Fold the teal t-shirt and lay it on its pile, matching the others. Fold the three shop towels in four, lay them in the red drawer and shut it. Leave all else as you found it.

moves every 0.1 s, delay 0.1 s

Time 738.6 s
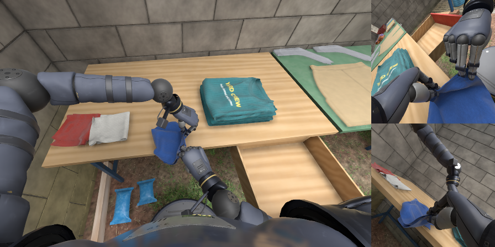C555 R496626302463572559462431562000t515537625i523548625m506549626r490543556l478542551e594622222 L499626327486599500401486503000t515459626i527451625m507449627r490458556l478458551e411553306 E495555

R498490518495496497500 L488489520502488495500r500499499
R499490519495496497500 L488489521502488495500
R499489520495496496500 L488488521502488495500
R499489521495496496500 L488488521501488495500e489495494
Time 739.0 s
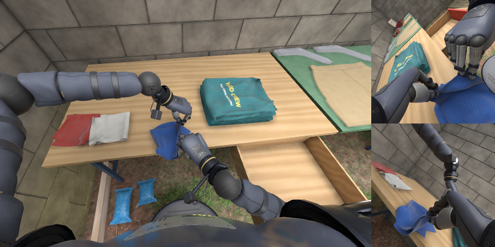C555 R495621310464578552455437564000t515537625i523548625m506549626r490543556l478542551e596623240 L494622336494600501401494485000t516459626i527451625m507449627r490457556l478458551e404553302 E495555

R499489520495496497500 L488489521501488495500e489494494
R499489520495496497500 L488489520502488495500
R500489519495496496500 L488489518502488495500
R500489519496497496500 L489489517502488495500
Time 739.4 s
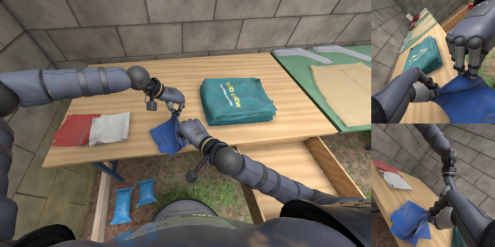C555 R495617319466583544448444565000t515537625i523548625m506549626r490543556l478542551e596620258 L489617345502600503406502467000t516459626i527450626m507449627r490457556l478458551e399551299 E495555

R499489518496497497500 L489490515502488495500
R499489516495496497500 L490489512501488495500
R500490515495496497500 L491489509501488495500
R500490514495496497500 L493490507502489496500
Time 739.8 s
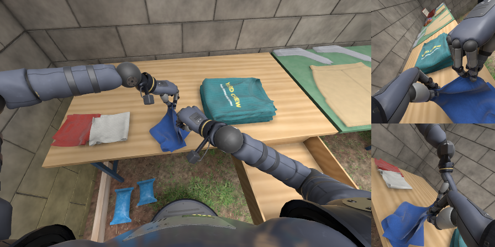C555 R494612327468587536441452565000t515537625i523548625m506549626r490543556l478542551e596615272 L485612351509599506414510450000t516459626i527450626m507449627r490457556l478458551e394550296 E495555

R501491512496495497500 L494491504502488497500
R501491511498492498500 L495492501502487498500e494493495
R502491511499491499500 L495491500502487498500e494494495
R503491511499491499500 L496491500502488498500
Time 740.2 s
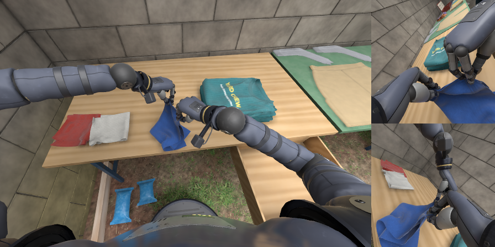C555 R495609332468590529433457560000t515538625i523548625m506549626r490543556l478542551e597609282 L482609353511599511425516435000t516459626i527450626m507449627r490457556l478458551e391548294 E495555

R503492510499491499500 L497492500503488498500
R503492510499490500500 L496492500503487499500
R504491510499490500500 L496491500502487499500
R505491509500491499500 L497492499502487498500
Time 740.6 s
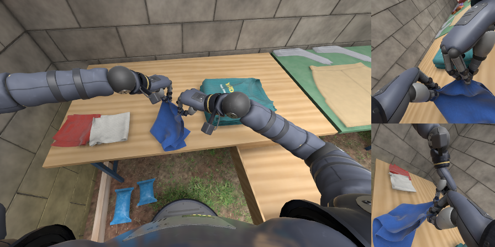C555 R496605337465591523424458550000t515538625i523548625m506549626r490543556l478542551e601600288 L480605353511598517439520423000t516459626i527450626m507449627r490457556l478458551e389549292 E495555

R506492509500491499500 L498493499502487498500
R505492508499490499500 L497492500503487499500
R506492508499490499500 L498492500503488499500
R507492507499491499500 L498492500502488498500e503500503
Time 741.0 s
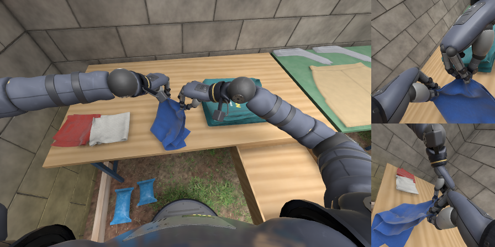C555 R498602340464592517417460539000t515538625i523548625m506549626r490543556l478542551e604593292 L479601353510597523456525414000t516459626i527450626m507449627r490457556l478458551e388551292 E495555

R507492506499491499500 L498493500502487498500t503462482e505499505
R507493506500490499500 L499493499503487499500
R507494505500491499500e502490504 L499494499502489499500
R506494503499493499500 L499495500502490499500m497519489
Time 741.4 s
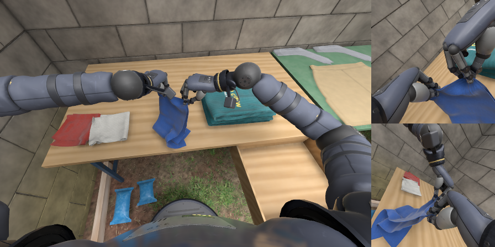C555 R501598343463592512412461527000t515538625i523548625m506549626r490543556l478542551e605588295 L479597353508596528474529408000t516459626i527450626m507449627r490457556l478458551e390551293 E495555

R504496502499495500500 L499496500501492500500
R503497501500496500500 L499497500501495500500
hold
hold
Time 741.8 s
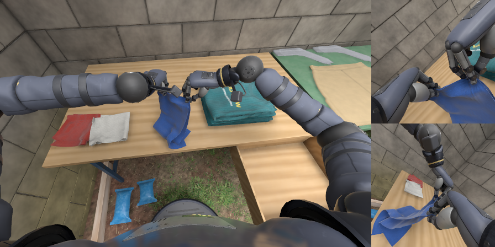C555 R502596344462592508410462520000t514538625i523548625m506549626r490543556l478542551e605586296 L479596353506595531484531406000t516459626i527450626m506450627r490457556l478458551e393552295 E495555

R501501500 L499500500
hold
hold
R501500499 L499498500
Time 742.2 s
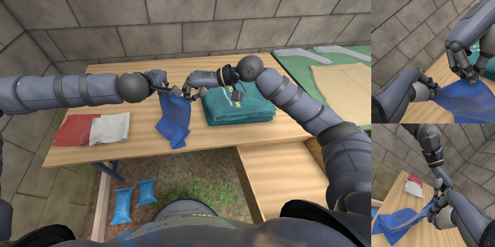C555 R502596344462592508410462520000t514538625i523548625m506549626r490543556l478542551e605586296 L479596353506595531484531406000t516459626i527450626m506450627r490457556l478458551e393552295 E495555

R501496499e501494500 L499494500e499494500
R501490499e501488500 L499489500e499489500
R501485499e500484500 L499485500e499484500
R501481500e500481500 L499481500e499481499
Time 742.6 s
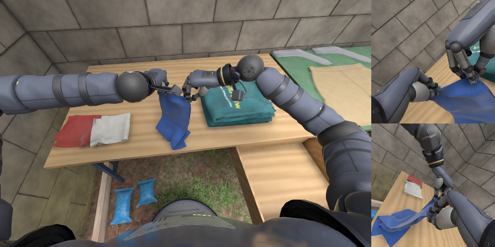C555 R502595343463592508410462520000t514538625i523548625m506549626r490543556l478542551e606586296 L479596353506595531484531406000t516459626i527450626m506450627r490457556l478458551e393552295 E495555

R501478500e500479501 L499477501e499478499
R501478500e500480501 L498477501e499479499
R501481499e500481500 L498479500e499481499
R500482499e500481500 L499481500e499481499
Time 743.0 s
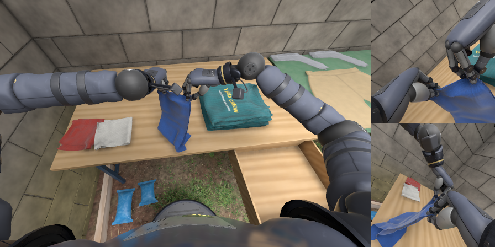C555 R503594344463592508410462520000t514538625i523548625m506549626r490543556l478542551e605586296 L479594353506595531484531406000t516459626i527450626m506450627r490457556l478458551e393552295 E495555

R500483499e500481500 L499483500e500481500
R501482500e500481500 L499481501e499481500
R501482500e500481499 L499481501e499481499
R501481500e500480499 L499480500e499480499
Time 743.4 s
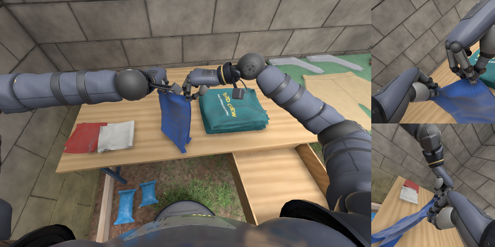C555 R503594344463592508410462520000t514538625i523548625m506549626r490543556l478542551e605586296 L479594353506595531484531406000t516459626i527450626m506450627r490457556l478458551e393552295 E495555

R501480499e500479500 L498479500e499479499
R501481499e500480500 L498480500e499480499
R500481499e500480500 L499480500e499480500
R500481500e500480500 L499481501e500480500
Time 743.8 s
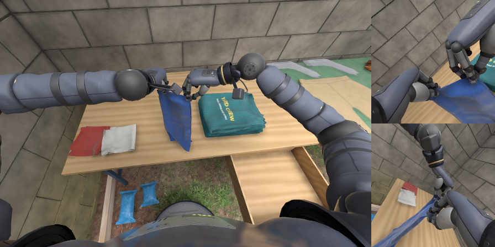C555 R503594344463592508410462520000t514538625i523548625m506549626r490543556l478542551e605586296 L479594353506595531484531406000t516459626i527450626m506450627r490457556l478458551e393552295 E495555

R501481500e500480500 L499480501e499480500
R501482500e500481499 L499481500e499481499
R501480499e500479500 L499479500e499479499
R501480499e501479500 L498479500e499479499
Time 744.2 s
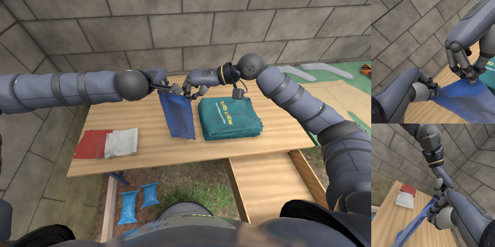C555 R502594344463592508410462520000t514538625i523548625m506549626r490543556l478542551e605586296 L479595353506595531484531406000t516459626i527450626m506450627r490457556l478458551e393552295 E495555

R501482500e500481500 L498481500e499480499
R500483500e500482499 L499482501e499482500
R500482500e500480499 L499481501e500480500
R501480499e501478500 L499479500e499478500
